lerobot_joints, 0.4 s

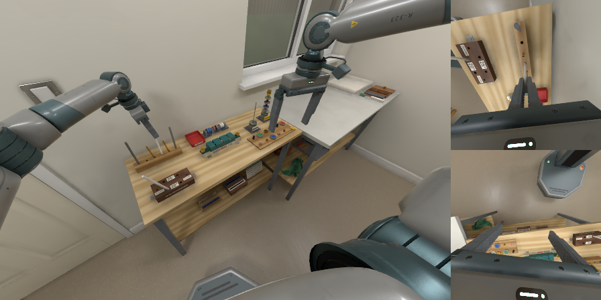R joints -21 130 24 117 -57 72 -142, 478 -385 324, 0 0 -100, 0 100 0, 128. L joints 88 19 -82 60 91 -85 -33, 782 105 176, 6 -20 -98, 96 28 1, 9. Torso joints 700. Camera 134 -28 629, 67 -23 -70, -33 -94 0
{"right_j1.pos": -20.5, "right_j2.pos": 129.5, "right_j3.pos": 23.7, "right_j4.pos": 117.4, "right_j5.pos": -57.3, "right_j6.pos": 72.3, "right_j7.pos": -142.3, "right_grip.pos": 100, "left_j1.pos": 88.0, "left_j2.pos": 19.4, "left_j3.pos": -82.4, "left_j4.pos": 60.4, "left_j5.pos": 91.0, "left_j6.pos": -84.8, "left_j7.pos": -33.4, "left_grip.pos": 7, "t1.pos": 700.3}

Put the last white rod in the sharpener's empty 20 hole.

{"right_j1.pos": -20.5, "right_j2.pos": 129.5, "right_j3.pos": 23.7, "right_j4.pos": 117.3, "right_j5.pos": -57.3, "right_j6.pos": 72.4, "right_j7.pos": -142.4, "right_grip.pos": 100, "left_j1.pos": 92.0, "left_j2.pos": 17.8, "left_j3.pos": -85.4, "left_j4.pos": 72.9, "left_j5.pos": 91.9, "left_j6.pos": -90.7, "left_j7.pos": -18.8, "left_grip.pos": 0, "t1.pos": 699.7}
